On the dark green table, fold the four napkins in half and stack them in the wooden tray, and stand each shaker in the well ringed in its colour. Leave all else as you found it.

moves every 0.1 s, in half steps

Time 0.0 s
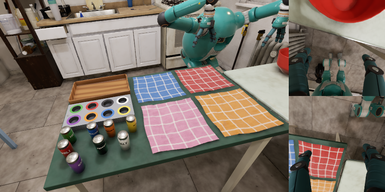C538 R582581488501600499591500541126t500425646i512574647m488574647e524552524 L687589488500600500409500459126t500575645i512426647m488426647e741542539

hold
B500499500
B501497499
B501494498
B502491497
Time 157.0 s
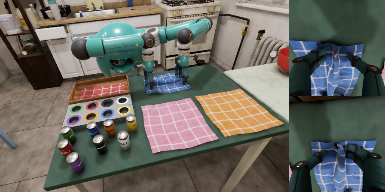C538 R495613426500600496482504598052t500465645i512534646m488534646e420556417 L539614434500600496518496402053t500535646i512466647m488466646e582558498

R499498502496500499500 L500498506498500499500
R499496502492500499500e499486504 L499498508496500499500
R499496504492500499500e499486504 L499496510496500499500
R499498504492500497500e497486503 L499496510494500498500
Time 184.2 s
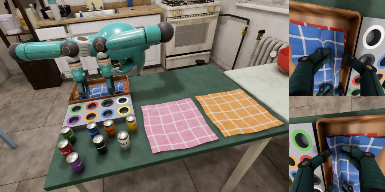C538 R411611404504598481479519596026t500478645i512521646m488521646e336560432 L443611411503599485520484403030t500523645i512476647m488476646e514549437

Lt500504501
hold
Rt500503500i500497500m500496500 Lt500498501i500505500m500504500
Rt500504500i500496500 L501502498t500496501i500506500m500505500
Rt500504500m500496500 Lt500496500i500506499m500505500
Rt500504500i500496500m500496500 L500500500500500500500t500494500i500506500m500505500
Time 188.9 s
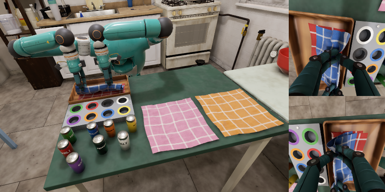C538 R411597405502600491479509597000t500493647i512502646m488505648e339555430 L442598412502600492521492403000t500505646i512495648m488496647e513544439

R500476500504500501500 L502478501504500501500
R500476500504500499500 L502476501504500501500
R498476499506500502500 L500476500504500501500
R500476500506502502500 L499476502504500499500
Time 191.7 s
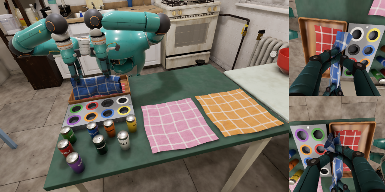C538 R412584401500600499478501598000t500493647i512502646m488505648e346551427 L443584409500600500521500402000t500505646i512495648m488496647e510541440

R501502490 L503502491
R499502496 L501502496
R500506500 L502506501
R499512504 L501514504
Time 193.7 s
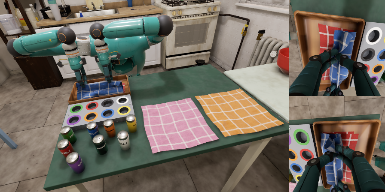C538 R409599413502599489479511597000t500493646i512502646m488505648e336555434 L441600421502599489521489403000t500505646i512495648m488496647e513542440

R496514518 L496512518496500499500
R496514518496500499500 L496514518496500501500
R496512518 L496514518496500501500
R494512517498500499500 L498512518
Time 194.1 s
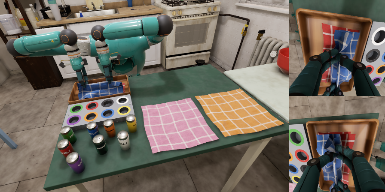C538 R408602417503599487479514597000t500493646i512502646m488505648e333556436 L440603425503599486521486403000t500505646i512495648m488496647e513542440

R494514517498500499500 L497512516498500499500
R496512518497500501500 L497512516498500499500
R497510516497500501500 L497512516498500499500
R496510513496500499500 L497510516496500499500
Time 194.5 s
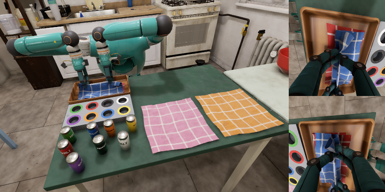C538 R407605420503599485479516596000t500493646i512502646m488505648e332556438 L439605428503599485521484403000t500505646i512495648m488496647e513542440

R496510513 L498508514
R498508514 L498508514
R498508514498500499500 L498508512498500499500
R496508511 L498508512
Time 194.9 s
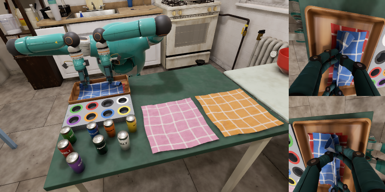C538 R407607423504598483479518596000t500493646i512502646m488505648e330556439 L439607431503598483521482404000t500505646i512495648m488496647e511542440

R496506511497500501500e503524491 L496506511
R501504509499498504500e511554468 L497506508498500499500
R503504505499498502500e519580456 L500504506
R499504504499502497500e519602462 L500504506
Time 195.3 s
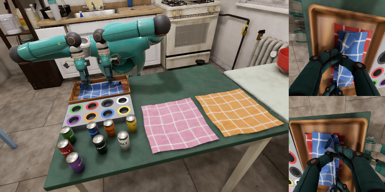C538 R407608425503598482477519596000t500493646i512502646m488505648e332567434 L438608433504598481521481404000t500505646i512495648m488496647e511542440

R496504505e528602465 L498502506
R497502503e532590468 L497502508
R497502501e525556481
Re509522492
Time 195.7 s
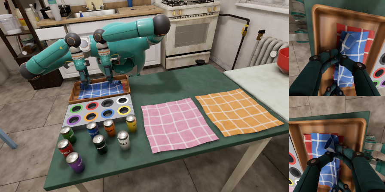C538 R406608426504598482479519596000t500493646i512502646m488505648e338585428 L438609435504598481521481404000t500505646i512495648m488496647e510542440

hold
hold
L499500502
hold
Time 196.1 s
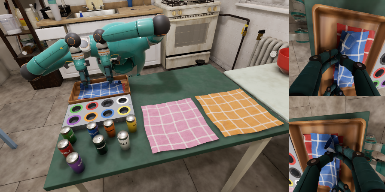C538 R406608426504598481479519596000t500493646i512502646m488505648e338585428 L438609435504598481521481404000t500505646i512495648m488496647e510542440

hold
hold
R499500502502500501500 L501500503504500499500
R499500504504500501500e490486505 L501502504506500500500
R499500504508500501500e491480508 L501502504506500502500
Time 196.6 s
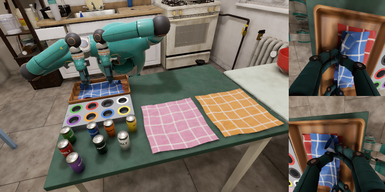C538 R406608427504598483479517596000t500493646i512502646m488505648e337584428 L438609435504599484521483404000t500505646i512495648m488496647e510542440

R498500506510502501500e492484506 L501500504508500503500
R497502508509502503500e492484504 L501500504510500501500
R496502507509500503500e494486504 L501500504510500501500
R497500509510500501500e496486505 L500500506510500501500
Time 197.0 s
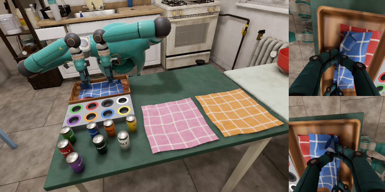C538 R405609428502599490479510597000t500493646i512502646m488505648e336581429 L438609437502600490521490403000t500505646i512495648m488496647e511544439

R497502509510500501500e494486506 L500500506510500501500
R497502508510500501500e494486506 L500502506509500503500
R498500506509500503500e495486503 L501502504509500503500
R498500506508500503500e497484503 L501500504508500501500
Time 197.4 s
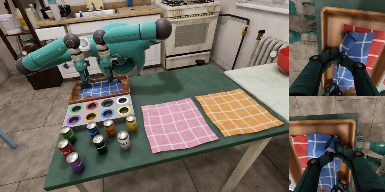C538 R405609430501600498479502598000t500493647i512502646m488505648e335578430 L437609438500600498521498402000t500505646i512495648m488496647e512546438

R497502503506502502500e494490504 L501500503506500500500
R497500503 L501500503
hold
hold
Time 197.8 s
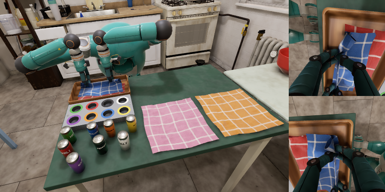C538 R405609431500600500480500598000t500493647i512502646m488505648e335576430 L437609439500600501521501402000t500505646i512495648m488496647e512547438

hold
R499500497498500499500e496492505 L503502499498498499500
R499500496e494488506 L503502497
R500502494496500499500e493486508 L504500495496500499500
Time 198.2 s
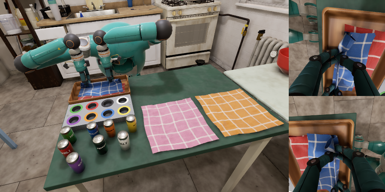C538 R405609431500600499479501598000t500493647i512502646m488505648e334575431 L437610438500600500521500402000t500505646i512495648m488496647e512547438

R501502492494500498500e496488507 L504500493494500498500
R501500492494500500500e499492502 L504500493494500498500
R501500492494500500500e499494502 L504502493494500498500
R503500491494500498500 L505502491492500497500
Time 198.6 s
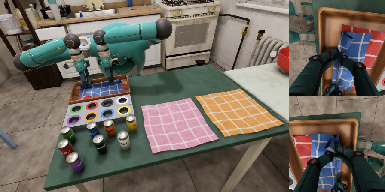C538 R406609429501600495479505598000t500493646i512502646m488505648e334573432 L438610437501600496521496402000t500505646i512495648m488496647e512546438

R501502490494500498500 L505502491492500497500
R501502490492500499500 L505500491494500498500
R501502490492500499500 L505500491494500498500
R503502491494500500500 L505502491492500497500
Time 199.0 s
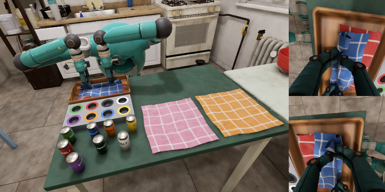C538 R406609426502599490480510597000t500493646i512502646m488505648e333573432 L439610435502600491521490403000t500505646i512495648m488496647e512545439

R501500490494500498500 L504502493492500499500
R501500492494500498500 L504500493494500500500
R501502492494500500500 L504500493494500498500
R503502492 L504502495
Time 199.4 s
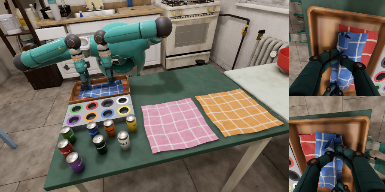C538 R407609425503599486479514597000t500493646i512502646m488505648e333573432 L439610433503599487520486403000t500505646i512495648m488496647e512544439

R499500496498500499500 L503502497
R499500497498500499500 L503502497498498499500
hold
L502500501
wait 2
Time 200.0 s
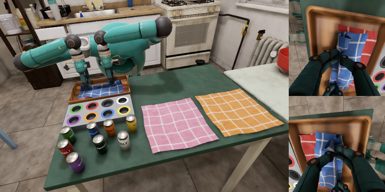C538 R407609424503599485479515597000t500493646i512502646m488505648e334573432 L439610433503599485521485403000t500505646i512495648m488496647e512544439

R499496497 L502496501
R499490497502500501500 L503490499503500499500
R499486497 L501486498
R498484499502500501500e502486501 L501484498502500501500
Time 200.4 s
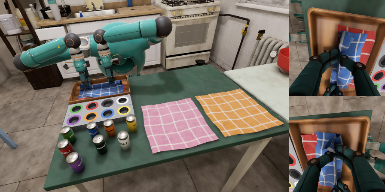C538 R407608424503599486479514597000t500493646i512502646m488505648e334573431 L439608432503599487521486403000t500505646i512495648m488496647e512543439

R498480499504500501500e502480501 L503482499504500501500
R501478498504500501500e502476501 L503478499504500501500
R499478497504500501500e502480501 L503476499504500501500
R498476499506500502500e503482497 L503474499506500500500
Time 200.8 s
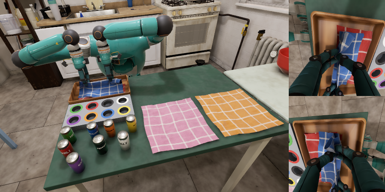C538 R407603424503599489479511597000t500493646i512502646m488505648e335569431 L439604432502599490521489403000t500505646i512495648m488496647e513542440

R498474499506502502500e506484496 L503474499506500500500
R499472497506502502500e505480497 L501472498504500501500e501492504
R499472497506500502500e504476501 L503472499504500501500e503492505
R498472499506500502500e504476501 L503472499506500500500e503492505
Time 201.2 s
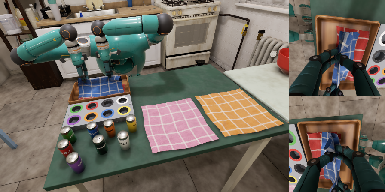C538 R407597424502600494479506598000t500493646i512502646m488505648e336564431 L439598432501600494521494402000t500505646i512495648m488496647e514541441

R498468499504500501500e504478501 L502466501506500500500
R497466501504500501500e506476502 L501464503
R497464503504500501500e503476503 L501464504502500501500
R496464505504500501500e506478502 L500464506504500501500
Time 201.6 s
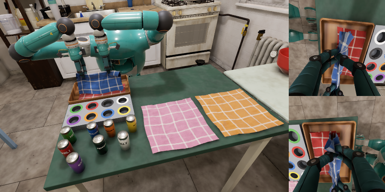C538 R407590424501600497479503598000t500493647i512502646m488505648e337559431 L439591432501600497521497402000t500505646i512495648m488496647e513538442

R497466509504500501500e505476504 L501466509
R497470509e502476507 L501470509502500501500
R494478511504500501500e500484506 L501476511504500499500
R494486511e501492503 L498484512504500499500
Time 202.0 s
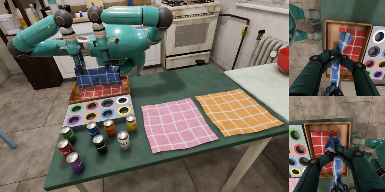C538 R407584426501600499479501598000t500493647i512502646m488505648e338555432 L439585434500600499521499402000t500505646i512495648m488496647e513536443

R494492513503502503500e499494502 L498492514504500501500
R495494515504502501500 L499496516504500501500
R496496520504500501500 L500496519
R493498521504500501500 L499496521504500499500
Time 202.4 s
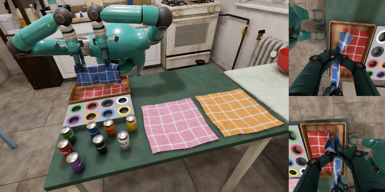C538 R406582430500600502479498598000t500493647i512502646m488505648e337554433 L438583438499600502521503402000t500505646i512495648m488496647e513535444

R493498521504500501500 L498498520
R494500517504500501500 L498500520503500499500
R495500515 L498500518502498501500
R495500515 L499500516502498501500
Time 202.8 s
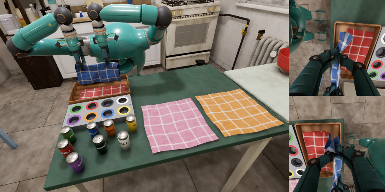C538 R405582434500600505479496598000t500493647i512502646m488505648e337553434 L438583442499600505521505402000t500505646i512495648m488496646e513534444

R495500509501500503500 L501500509502500501500
hold
L502500501
hold
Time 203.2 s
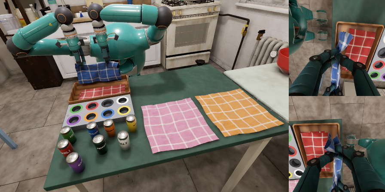C538 R405582436499600505479495598000t500493647i512502646m488505648e337553434 L437583443498600506521506402000t500505646i512495648m488496646e513534444

R498500499500500500500
hold
hold
hold
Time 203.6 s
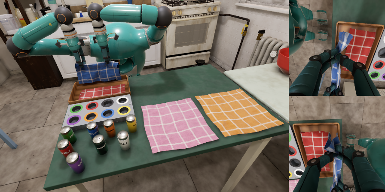C538 R405582435499600505479495598000t500493647i512502646m488505648e337553434 L437583443498600506521506402000t500505646i512495648m488496646e513534444

hold
hold
hold
hold
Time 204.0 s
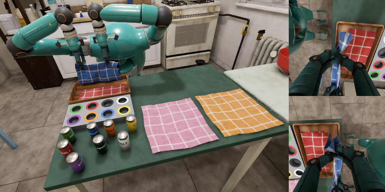C538 R405582435499600505479495598000t500493647i512502646m488505648e337553434 L437583443498600506521506402000t500505646i512495648m488496646e513534444

hold
hold
hold
hold
R498504499 L503504499
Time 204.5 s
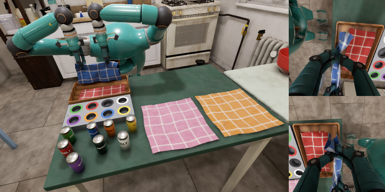C538 R405582435499600505479495598000t500493647i512502646m488505648e337553434 L437583443498600506521506402000t500505646i512495648m488496646e513534444

R498508499 L503508497
R497510497502500501500 L503510497
R497512497 L503510497503500499500
R497512495 L504510495
